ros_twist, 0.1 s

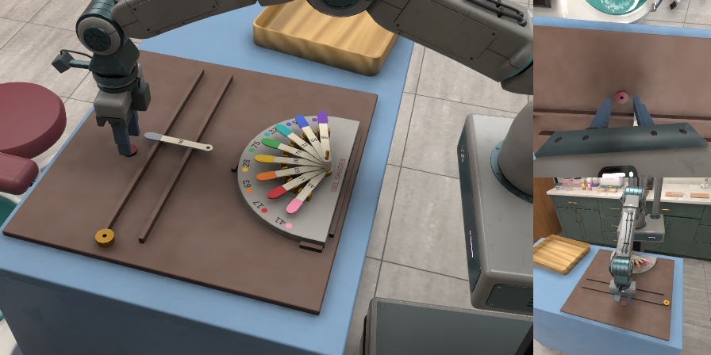R 736 3 922, -1 -1 -100, 1 -100 1, 39. Camera 401 770 1657, 9 -69 -71, -99 -14 2

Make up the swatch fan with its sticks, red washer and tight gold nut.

twist: {linear: {x: 0.002, y: 0.004, z: -0.041}, angular: {x: 0.00, y: 0.00, z: 0.00}}
gripper: {position: 0.039}
